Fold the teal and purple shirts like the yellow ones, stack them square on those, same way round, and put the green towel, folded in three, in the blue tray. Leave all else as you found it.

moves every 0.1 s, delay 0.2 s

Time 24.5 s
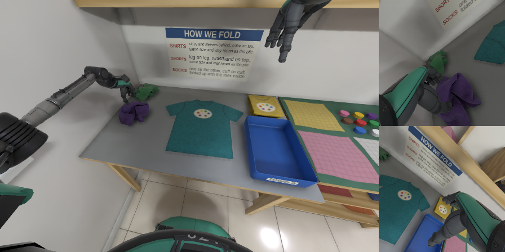C548 R557530343499600499516501599096t515488623i521606624m504606625r487607622l472604602e607519264 L413605394500600500485500401060t515491624i521416626m504415626r488415622l473413609e397555286 E509543

L529493465
L533491459
L535492457
L536492457
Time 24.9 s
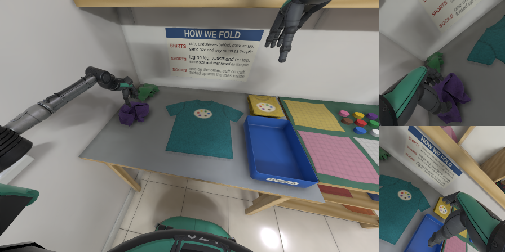C548 R557530343499600499516501599096t515488623i521606624m504606625r487607622l472604602e607519264 L423603383500600501485501401060t515491624i521416626m504415626r488415622l473413609e389554278 E509543

L536494458e487491486
L536497459500500500500
L535501460
L536507460
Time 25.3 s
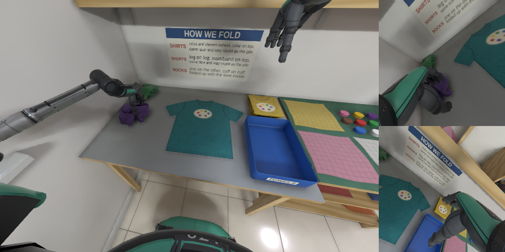C548 R557530343499600499516501599096t515488623i521606624m504606625r487607622l472604602e607519264 L437600366500600501485501401060t515491624i521416626m504415626r488415622l473413609e383551272 E509543

L536512462
L537517462
L537520463
L536522463
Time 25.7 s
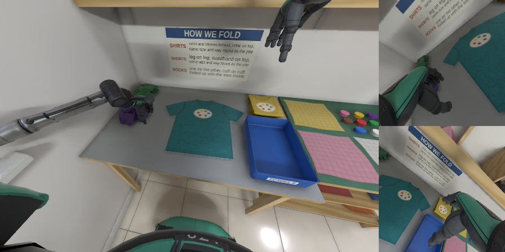C548 R557530343499600499516501599096t515488623i521606624m504606625r487607622l472604602e607519264 L451604350500600501485501401060t515491624i521416626m504415626r488415622l473413609e383553270 E509543

L536522463
L531519468
L524514475
L514508485
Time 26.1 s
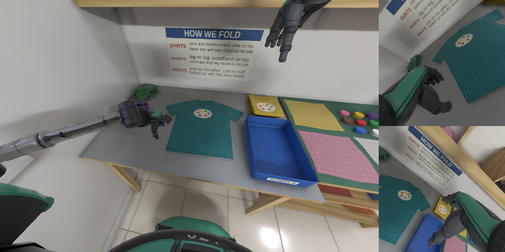C548 R557530343499600499516501599096t515488623i521606624m504606625r487607622l472604602e607519264 L466612335500600501485501401060t515491624i521416626m504415626r488415622l473413609e387560271 E509543

L506503493
hold
hold
hold
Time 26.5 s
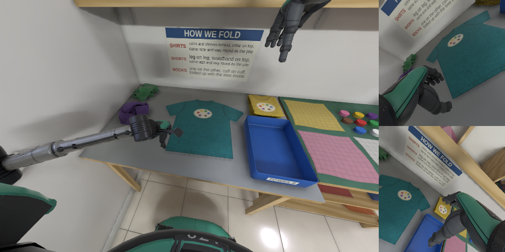C548 R557530343499600499516501599096t515488623i521606624m504606625r487607622l472604602e607519264 L471615330500600500485500401060t515491624i521416626m504416626r488415622l473413609e388563272 E509543

hold
R499500500500500501500
R496501500500500503500
R492503500500501507500
R486505501500502511500e502504499
R480507501499502516500e502504499 Le499497501
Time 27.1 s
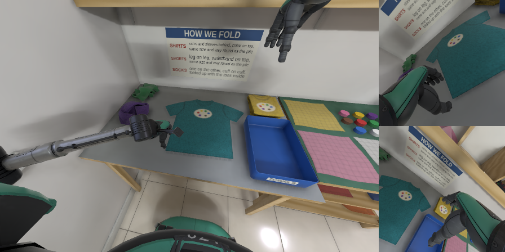C548 R556530343497600499516501599096t515488623i521606624m504606625r487607622l472604602e607520264 L471615330500600500485500401060t515491624i521416626m504416626r488415622l473413609e388563272 E509543

R474507500498503521500e502505499
R469506499497505526500e503506498
R464506498495507530500e504509497
R461503496492508535500e505511496
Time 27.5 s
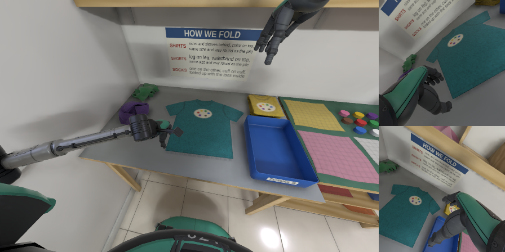C548 R546533344473596498519507598096t515488623i521606624m504606625r487607622l472604602e608522264 L471615330500600500485500401060t515491624i521416626m504416626r488415622l473413609e388562272 E509543

R459498494489510540500e505512496
R460493494485512544500e506515495
R461486494481513547500e505515496
R465481495476515550500e505515495
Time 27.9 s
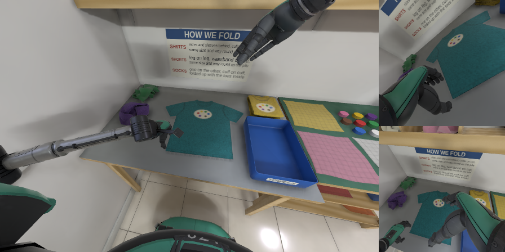C548 R529533342430571494522530593096t515488623i521606624m504606625r487607622l472604602e610527263 L471616330500600500485500401060t515491624i521416626m504416626r488415622l473413609e388562272 E509543

R470476496470516553500e505516495
R478471499465517556500e505516494
R487470504459516558500e505517493
R497471509455516559500e505517492
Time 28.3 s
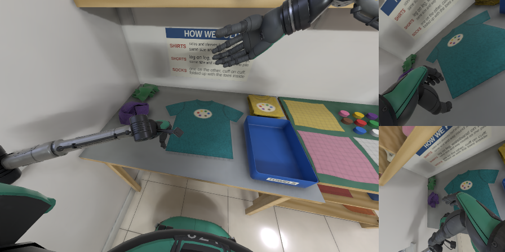C548 R514522340400507499504570571096t515488623i521606624m504606625r487607622l472604602e612533261 L471615330500600500485500401060t515491624i521416626m504416626r488415622l473413609e388562272 E509543

R506476515451515561500e504517493
R514486520447514562500e504518493
R521497524445513563500
R525511525445512562500
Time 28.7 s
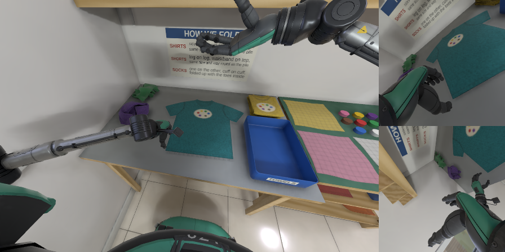C548 R514509346428443539448582523096t515488623i521606624m504606625r487607622l472604602e613539258 L471615330500600500485500401060t515491624i521416626m504416626r488415622l473413609e388562272 E509543

R526526524446512560500
R526540521447513558500
R525553516448514556500e500515495
R522563508450516553500e500514495
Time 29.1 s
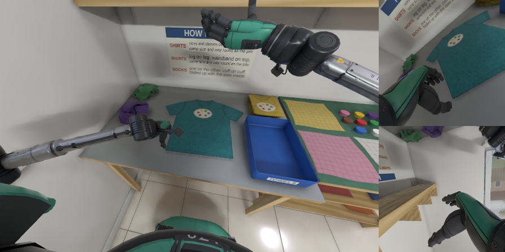C548 R526515358488457590402518495096t515488623i521606624m504606625r487607622l472604602e614545256 L471615330500600500485500401060t515491624i521416626m504416626r488415622l473413609e388562272 E509543

R520570500453518550500e499513495
R516574491454520547500e500513495
R514574482457522542500e499512496
R511574474459523537500e499511496
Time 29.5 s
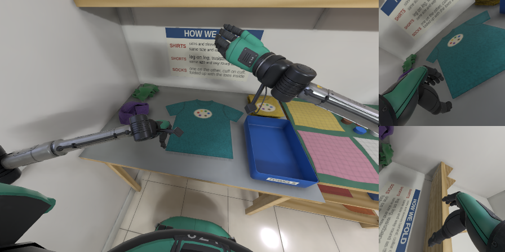C548 R536544361517528595416454529096t515488623i521606624m504606625r487607622l472604602e614551254 L471615330500600500485500401060t515491624i521416626m504416626r488415622l473413609e388562272 E509543

R509570468462524532500e499510496
R507563463465525527500e499508497
R505556460468524522500e499508497
R504548459471523518500e499507497
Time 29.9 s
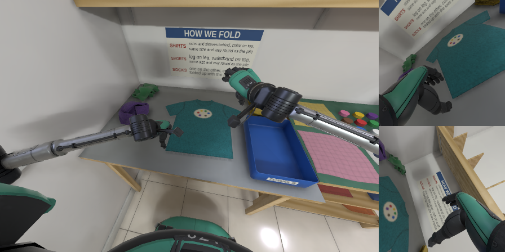C548 R540575349514580558460451577096t515488623i521606624m504606625r487607622l472604602e614555252 L471615330500600500485500401060t515491624i521416626m504416626r488415622l473413609e388562272 E509543

R503541460475521514500e499507497
R503533464479518510500e499506498
R503526468482515506500e499505499
R503519473485512504500e499503500
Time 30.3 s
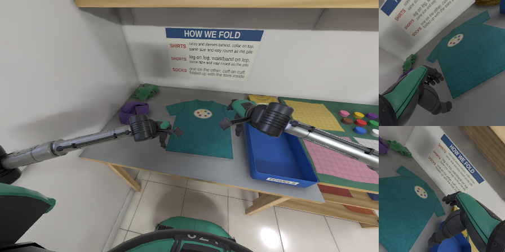C548 R542595331504598521497479598096t515488623i521606624m504606625r487607622l472604602e613558250 L471615330500600500485500401060t515491624i521416626m504416626r488415622l473413609e388562272 E509543

R502514479489509503500
R501509486493506502500
R500504494496503500500
R500500498
